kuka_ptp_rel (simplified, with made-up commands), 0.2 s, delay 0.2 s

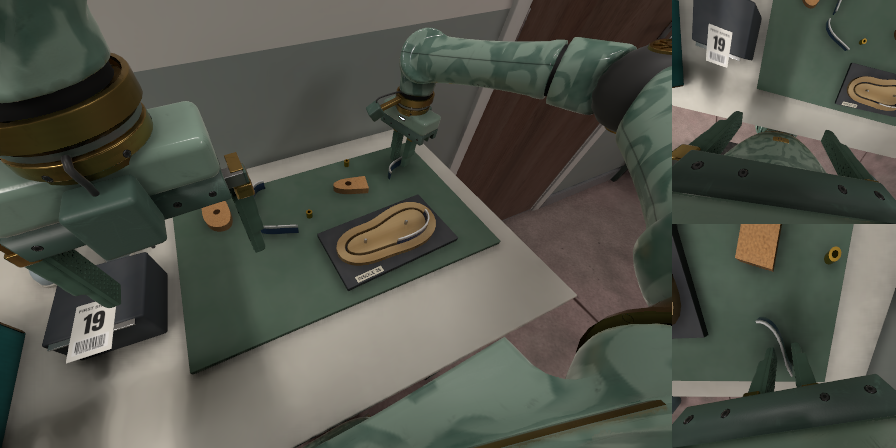R joints 98 54 -99 78 120 -95 -49, 558 -390 35, 0 1 -100, 98 20 1, 22. L joints 133 19 -92 119 153 -100 128, 323 28 242, 0 0 -100, 0 -100 0, 110. Torso joints 285. Camera 156 -33 453, 55 -27 -79, -44 -90 0

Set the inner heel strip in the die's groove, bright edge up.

R: PTP_REL {A1 0.04, A2 0.07, A3 -0.01, A4 0.19, A5 0.00, A6 -0.02, A7 0.13}
R: GRIP(0.0)
